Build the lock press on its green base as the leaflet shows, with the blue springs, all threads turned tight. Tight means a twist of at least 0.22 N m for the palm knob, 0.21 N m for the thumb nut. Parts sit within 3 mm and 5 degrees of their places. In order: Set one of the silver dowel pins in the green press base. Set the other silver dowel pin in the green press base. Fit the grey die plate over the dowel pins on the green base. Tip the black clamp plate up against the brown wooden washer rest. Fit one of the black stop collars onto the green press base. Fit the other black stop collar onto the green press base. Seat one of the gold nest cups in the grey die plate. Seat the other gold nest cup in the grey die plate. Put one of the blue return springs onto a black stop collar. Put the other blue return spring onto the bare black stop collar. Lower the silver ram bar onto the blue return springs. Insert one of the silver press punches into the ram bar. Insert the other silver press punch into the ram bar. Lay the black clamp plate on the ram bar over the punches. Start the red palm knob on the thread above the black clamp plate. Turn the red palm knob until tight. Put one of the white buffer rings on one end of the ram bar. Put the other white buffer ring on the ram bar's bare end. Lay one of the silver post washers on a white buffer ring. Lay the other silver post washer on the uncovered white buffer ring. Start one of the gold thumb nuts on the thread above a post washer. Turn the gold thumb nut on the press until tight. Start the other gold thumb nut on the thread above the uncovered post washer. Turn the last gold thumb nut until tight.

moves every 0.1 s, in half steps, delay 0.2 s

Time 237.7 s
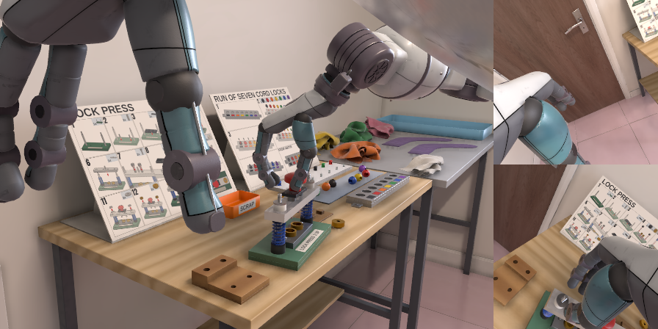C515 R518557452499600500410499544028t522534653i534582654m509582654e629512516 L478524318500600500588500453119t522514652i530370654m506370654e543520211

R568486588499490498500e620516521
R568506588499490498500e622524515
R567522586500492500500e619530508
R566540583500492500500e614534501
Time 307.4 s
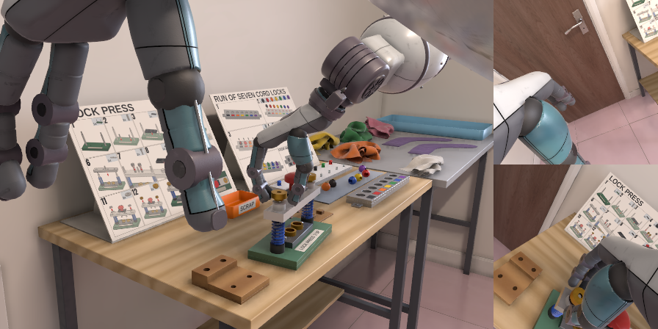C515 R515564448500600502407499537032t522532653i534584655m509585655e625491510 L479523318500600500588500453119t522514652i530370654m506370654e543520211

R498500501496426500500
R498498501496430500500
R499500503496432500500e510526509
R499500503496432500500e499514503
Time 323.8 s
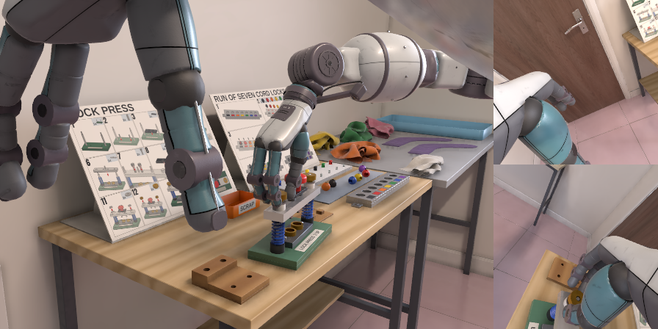C515 R515565449499600501436500423028t524533653i534583655m510581654e633512517 L479523318500600500588500453119t522514652i530370654m506370654e543520211

R496498502500398496500e404516465
R498500501500388496500
R497498499502384495500t499502500e385500445
R499500498502382495500e389484439
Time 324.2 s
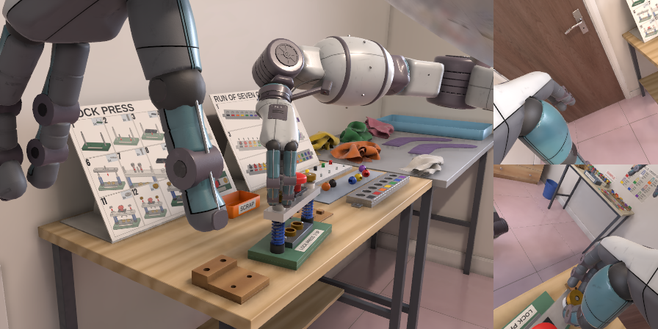C515 R515565449498600500499500400029t523533653i534583655m509581654e619518513 L479523318500600500588500453119t522514652i530370654m506370654e543519211

R499498498503382497500t499502500e399476437
R499496498503382497500e412452436
R499498498505382496500t499502499e425410432
R498496501507384497500t498499500i499498500m500498500e445384432
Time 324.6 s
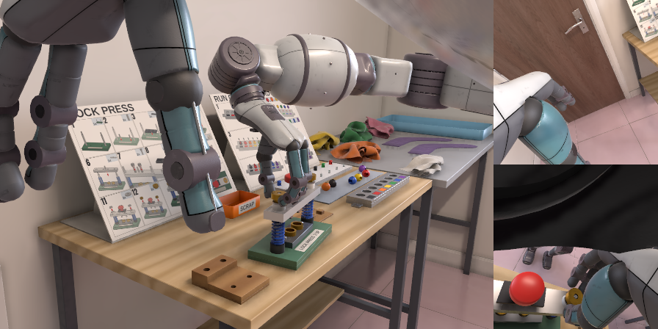C515 R515565449498600498580501439028t522533653i534583655m509581654e594514499 L478523318500600500588500453119t522514652i530370654m506370654e543520211

R499494503506384498500t499498501i499495500m500495500e461394440
R501496502506390498500e474414450
R501498502506430498500i500495500m500501500
R501498502504472498500t501503499i500498499m499499499
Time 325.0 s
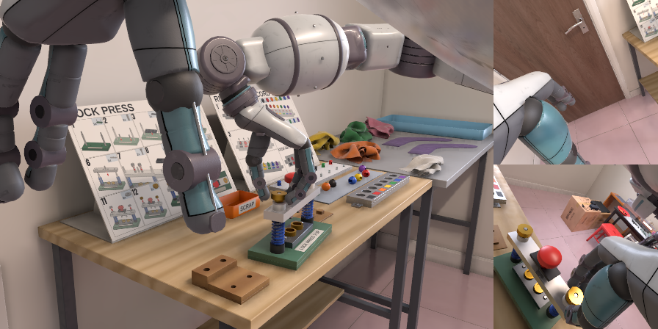C515 R515565449499600499599501516026t521532653i534580655m509578655e586494488 L479524318500600500588500453119t522514652i530370654m506370654e543520211

R499500503t501509498i499496498m499496498
Rt501514497i499494498m499493498
Rt501513497m500494498
R500498500t501509498i499496499m500495498
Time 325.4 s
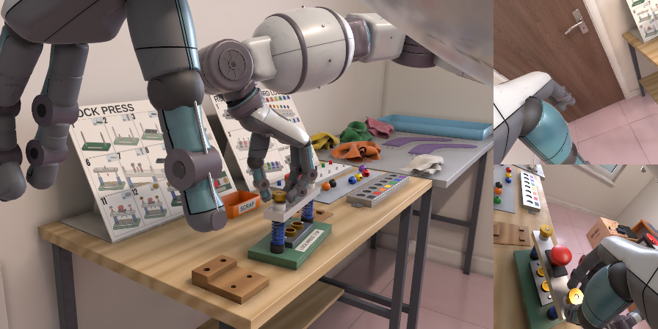C515 R515565449499600500596501528021t521536652i533578654m509577654e585492487 L478524318500600500588500453119t522514652i530370654m506370654e543520211

Rt501509498i499495499m500494498
R500498500
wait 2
R500498500500546500500e503500503
R500498500501590502500
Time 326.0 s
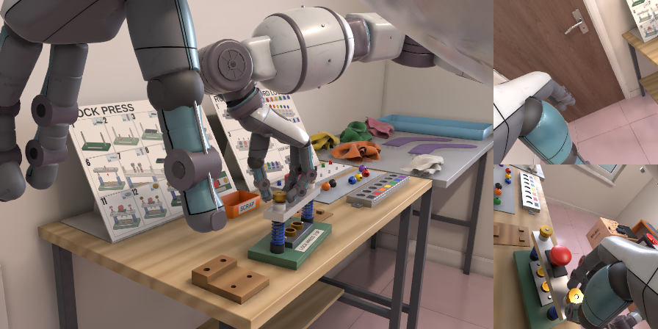C515 R515565449500600500596500528020t521536653i533577654m509577654e585492487 L478524318500600500588500453119t522514652i530370654m506370654e543520211

R501498502498614501500e527508528
R501498502498616501500t501511497i499493498m500493498
R501498502498616501500t501513496m500493497e560504548
R501500502498616501500t502515496i499492498m500492497e573500554
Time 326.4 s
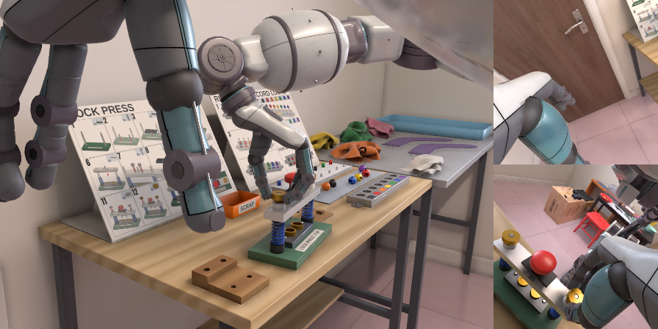C515 R515564449499600501595501469020t521537653i534578655m509577654e588494489 L478523318500600500588500453119t522514652i530370654m506370654e543520211

R501498502497616503500e589518566
R503498501497616503500
R503498503497618503500e612506563
R503498501497616503500e614480549
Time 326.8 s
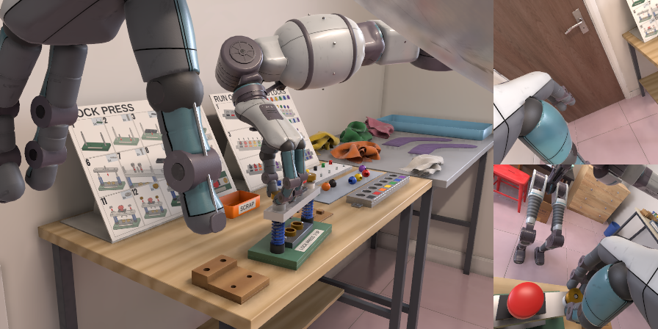C515 R515565449500600502542502409019t522537653i534577655m509576654e601495500 L478524318500600500588500453119t522514652i530370654m506370654e543520211

R503498501497610503500
R503498501497604503500e596456522
R502498499497594503500
R504498498499582503500e559424490
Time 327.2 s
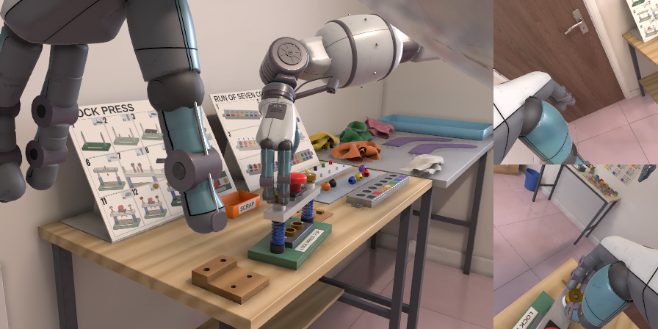C515 R515564449501600501464501407019t522537653i534577655m509576654e622493509 L479524318500600500588500453119t522514652i530370654m506370654e543520211

R504498498501572502500
R502498499502566504500
R504500500502558504500e516422465
R504500500501550502500e512460482
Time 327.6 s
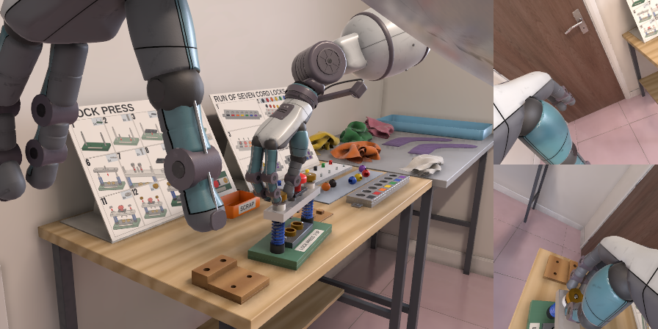C515 R515564449500600500419500441019t522537653i534577655m509576654e633478508 L478524318500600500588500453119t522514652i530370654m506370654e543520211

R502500499500546500500e507488495
R502500499500546500500e504498498
R504500498503548501500e500500500
R503500497503554501500e492514506
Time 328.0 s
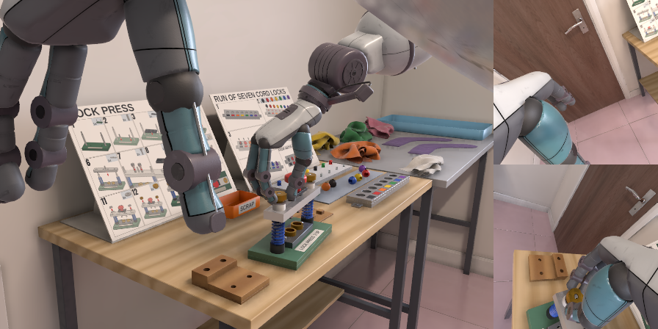C515 R515564449500600499404500473019t521537653i534577655m509577654e636469503 L478524318500600500588500453119t522514652i530370654m506370654e543520211

R501500497502560499500e484530513
R501500497501562502500e476542515
R501502497503574501500e455554513
R503502497502590499500e428552498
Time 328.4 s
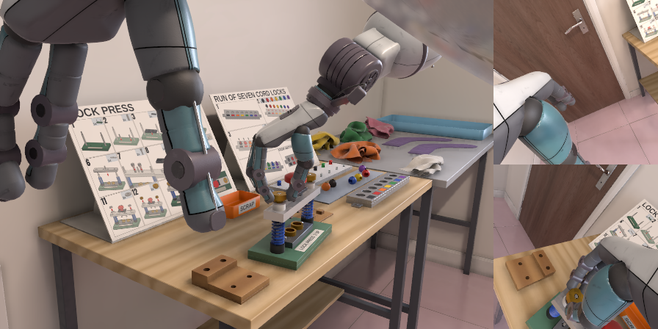C515 R515564449500600499401500512019t521537653i534577655m509577654e634471505 L478524318500600500588500453119t522514652i530370654m506370654e543520211

R500502496502604499500
R500502496502608499500e393508459
R500502496504610498500e385524455
R500502496504614498500
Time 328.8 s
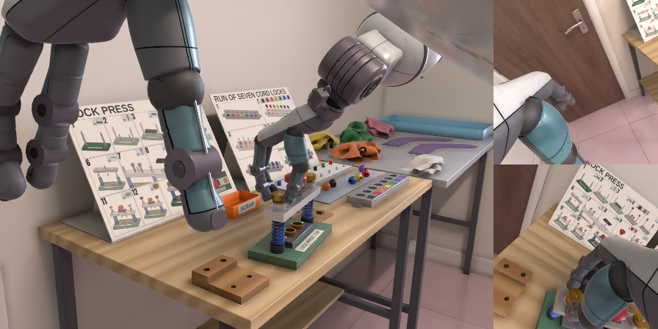C515 R515564449499600499428500570019t522537653i534577655m509577654e622480505 L478523318500600500588500453119t522514652i530370654m506370654e543520211

R500502496504616498500e392514440
R499502494504616498500e404508439
R500502496501616497500e421482432
R500504496501616497500e437452423
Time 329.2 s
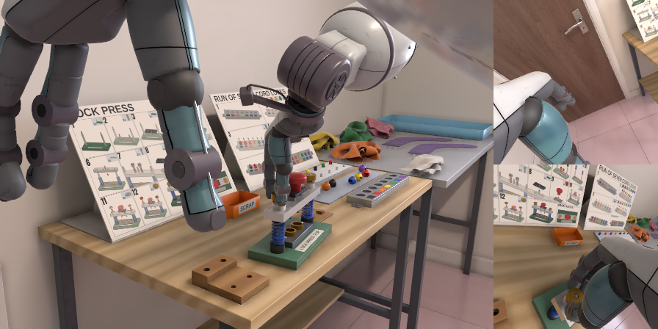C515 R515565449498600500511500599019t522538653i534577655m509577654e597484493 L478524318500600500588500453119t522514652i530370654m506370654e543520211

R500502496501594497500t500507498i499495498m499495498e454462439
R500502496501552497500t499501500i500499500m500499500
R501504497499498498500t499499500i500499500m500501500
R501504497499442498500t499499500i499500500
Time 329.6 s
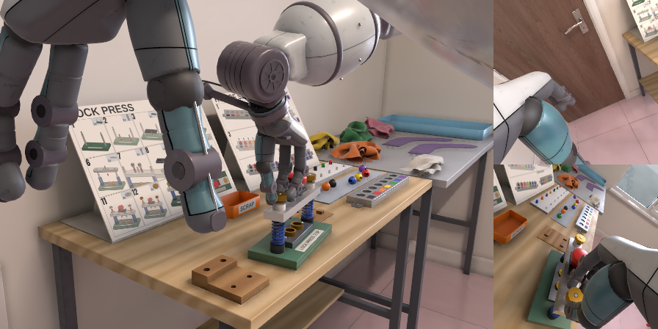C515 R515565448498600501566500575019t523538652i534579655m509577654e589478483 L478524318500600500588500453119t522514652i530370654m506370654e543520211

R501504497499406498500t499499500i499500500m500501500e539482525
R500502496500392500500t500498500i500501500m500501500
R500502496500390500500t500496500i500503499m500504500e568488547
R501504497500390500500t500497500m501504500e578528571
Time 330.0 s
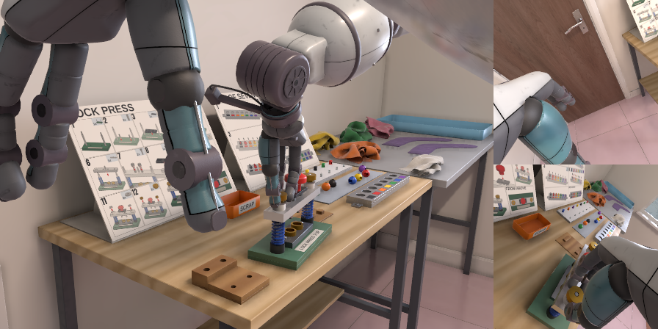C515 R515565448500600500529500596023t522536653i534581655m509579655e592476484 L479523318500600500588500453119t522514652i530370654m506370654e543520211

R501502497500390500500t500499500e588572593
R500502500498390501500i500501500
R501502502498392501500m500499499
R502500499498394501500i500499500m500498499e604542560
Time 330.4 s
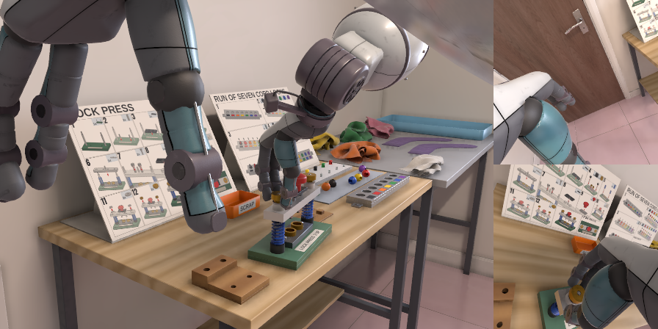C515 R515565448500600501444499583030t522533653i534584654m509585655e611485502 L478523318500600500588500453119t522514652i530370654m506370654e543520211

R502498499496400502500i500499500m500498499
R502498499496408500500e585534540
R501500502496416500500m500497499
R500500500496422500500
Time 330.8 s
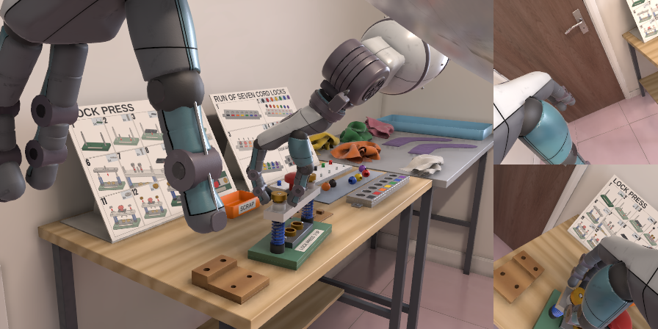C515 R515565447500600502406499533029t522534653i534583655m509584654e626491510 L479524318500600500588500453119t522514652i530370654m506370654e543520211

R499500503496428500500m500497500e536528517
R499498503496432500500
R499500503497434499500
R499500503497432499500i500501500m500501500e494558511
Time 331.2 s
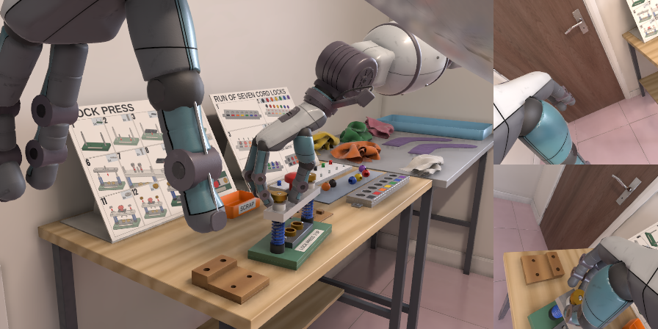C515 R515565448499600502402499479028t522534653i534583655m509582654e636496515 L479524318500600500588500453119t522514652i530370654m506370654e543520211

R499500503497430497500m500502500
R499502503497428497500
R498502501497424497500
R499500498498418496500e441538488
